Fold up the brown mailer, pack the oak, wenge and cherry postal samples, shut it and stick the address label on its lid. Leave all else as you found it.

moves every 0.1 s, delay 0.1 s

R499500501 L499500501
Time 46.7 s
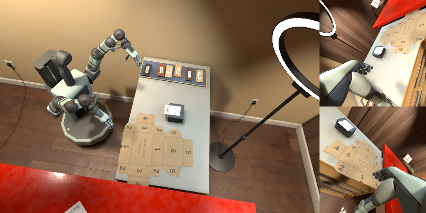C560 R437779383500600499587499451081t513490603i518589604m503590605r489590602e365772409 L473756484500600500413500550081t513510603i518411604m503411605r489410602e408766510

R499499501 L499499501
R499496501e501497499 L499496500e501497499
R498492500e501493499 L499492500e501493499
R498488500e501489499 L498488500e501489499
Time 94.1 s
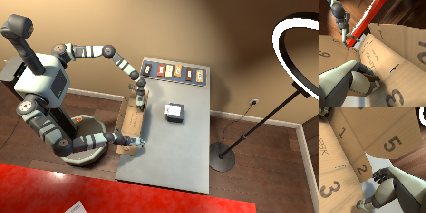C560 R486817363508600501598492515066t513500605i518578605m503578605r489579602e400742328 L485826436501600497503502600000t513469603i518459604m504458604r490457602e434742493

R501501501
hold
R498500502500501500500
R484502508500503499500e492504490
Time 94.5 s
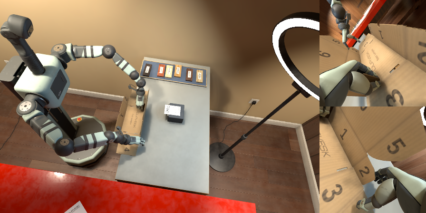C560 R485817364508600501599492515066t513500605i518578605m503578605r489579602e401743329 L485826436501600497503502600000t513469603i518459604m504459604r490457602e434742493

R470504515500505498500
R466504524500506498500
R472502532500507500500
R484501539500508501500
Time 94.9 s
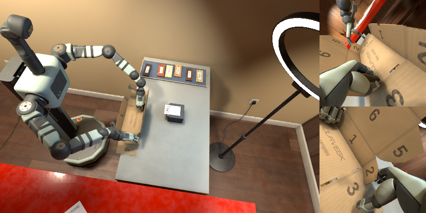C560 R473818373511599501599489506066t513500605i518579605m503578605r489579602e398743326 L485826436502600498503502600000t513469603i518459604m504459604r490457602e434742493

R497501543499508500500
R508503542499508498500e527507536
R516506538500508496500e525511537
R522508530500508494500e521512535
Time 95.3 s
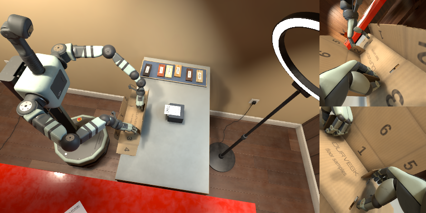C560 R473819388513599499599487495066t513500605i517578605m503578605r489579602e406744336 L485826436501600497503503600000t513469603i518459604m504458604r490457602e435742493

R524509523499507493500e516513532
R516506512499504495500
R506500503
R497482492500498501500m501503500
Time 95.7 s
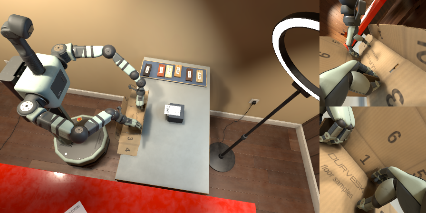C560 R481821396520598497597480487064t513500605i518578605m503575605r489579602e413749348 L485826436501600497503503600000t513469603i518459604m504459604r490457602e434742493

R491465483500495502500m501505500
R483460477500493502500
R476465475500492502500
R468475476500494502500m500500499
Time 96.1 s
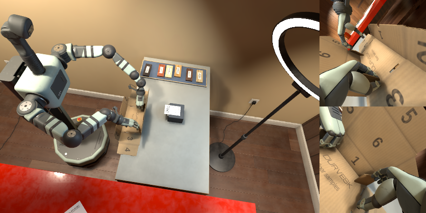C560 R474806388518598499598482496066t513500605i518578605m504580605r489579602e406739336 L485826436501600497503503600000t513469603i518459604m504458604r490457602e434742493

R461487477500496501500m500499500e470494465
R458500478500498499500
R460511480500501498500
R473522485500503500500
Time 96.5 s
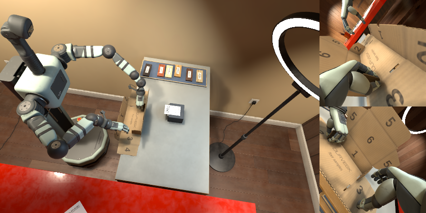C560 R458804379519598500598481499066t513500605i518578605m504579605r489579602e396737325 L485826436501600497503503600000t513469603i518459604m504458604r490457602e434742493

R490531490500505502500
R509534492500505502500
R523531492500505502500e507518506
R533516495500504503500e513511511
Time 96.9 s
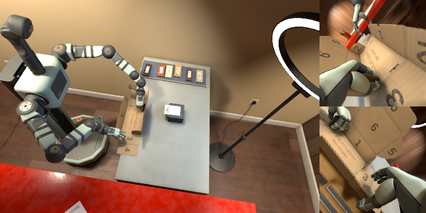C560 R456816374518598498598482492066t513500605i518578605m504579605r489579602e393743321 L485826436501600497503503600000t513469603i518459604m504458604r490457602e434742493

R538500501500501504500
R537494510
R532494519
R523496528
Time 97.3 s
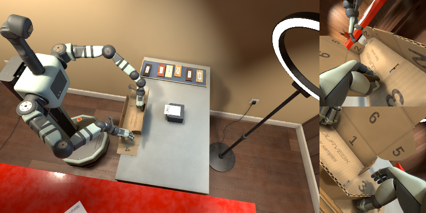C560 R470817375514599498599486491067t512500605i518578605m504579605r489579602e400745328 L485826436501600497503502600000t513469603i518459604m504459604r490457602e435742493

R515498533500499501500
R506501536500496502500
R500499533500494502500t501499500i500503500m500502500r500502500
R496482516500496498500t501494500i500507500m500505500r500506500e502494502
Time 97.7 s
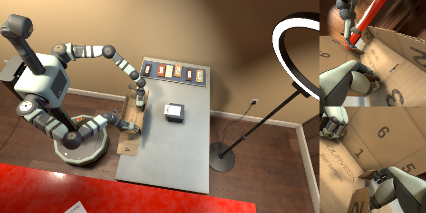C560 R475816391512599499599488496067t512500604i518579605m504579605r489579602e409744340 L485826436501600497503503600000t513469603i518459604m504458604r490457602e434742493

R493465495500499493500t502490499i500510499m500508500r500509500e489488484
R489463476500499490500t502488497i500509498m500509500r500509500
R484474464500497490500t501491497i500506498
R478487457500495489500t500496499i500501500
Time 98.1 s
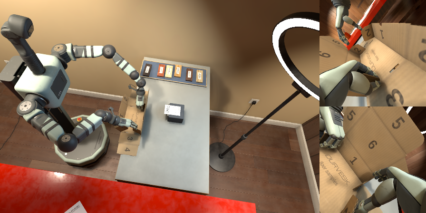C560 R471802383524597499597476499081t514488603i518589604m504589606r489590602e400739329 L485826436501600497503503600000t513469603i518459604m504458604r490457602e434742493

R472497455501494489500t499501501
R468508459501494489500
R465518465502494489500e430528464 Le501511497
R463526471502495489500e435532476
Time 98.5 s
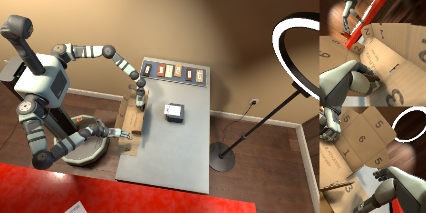C560 R460803368538592503592462506081t513489603i518590604m504590606r489590602e381743313 L485826436501600497503502600000t513469603i518459604m504458604r490457602e434742493

R463530475501495488500
R465535478501496488500
R469540481501497487500
R477549487502498486500
